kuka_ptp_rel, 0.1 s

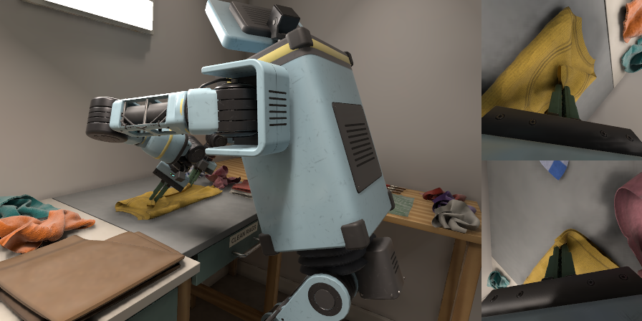R joints 100 42 -97 105 65 -50 -72, 534 -121 846, 33 35 -88, -53 -70 -48, 3. L joints 107 18 -109 111 52 -99 48, 467 114 851, 43 37 -82, 63 53 57, 4. Torso joints 434. Base. Camera -320 769 1192, 55 -81 -19, -82 -58 7

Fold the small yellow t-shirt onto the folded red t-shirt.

R: PTP_REL {A1 -0.03, A2 0.03, A3 -0.02, A4 0.28, A5 -0.67, A6 -0.15, A7 0.58}
R: GRIP(3.4)
L: GRIP(3.9)
